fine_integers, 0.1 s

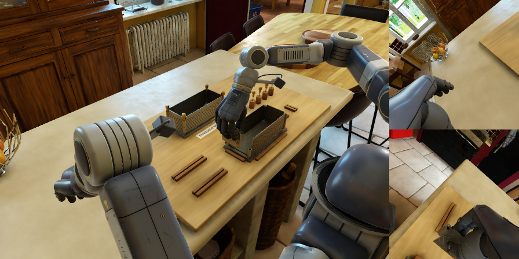R 452 -58 141, -2 -6 -100, -2 100 -6, 0, tips 15 39 124, 21 53 125, 4 53 124, -13 51 122, -27 50 109. L 420 404 269, 0 0 -100, -100 0 0, 96, tips 15 12 123, 21 -106 124, 4 -106 125, -13 -107 122, -28 -104 102. Base. Camera 81 538 677, 54 -60 -60, -75 -66 -1
45199,-5836,14121,232,-31182,935,0,1547,3870,12416,2067,5307,12524,398,5267,12437,-1263,5058,12170,-2711,4998,10891,41981,40432,26855,22202,-22201,-28,9600,1503,1197,12309,2111,-10564,12424,399,-10618,12530,-1255,-10691,12154,-2815,-10436,10223,0,0,0

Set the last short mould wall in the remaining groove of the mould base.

45164,-6143,10569,231,-31225,856,0,1614,4792,12072,2030,4759,12318,408,5202,12456,-1241,4932,12120,-2779,5039,10958,41939,40331,26874,22203,-22202,-30,9600,1501,1196,12309,2111,-10563,12425,399,-10616,12531,-1256,-10691,12154,-2816,-10435,10223,-11,3,0
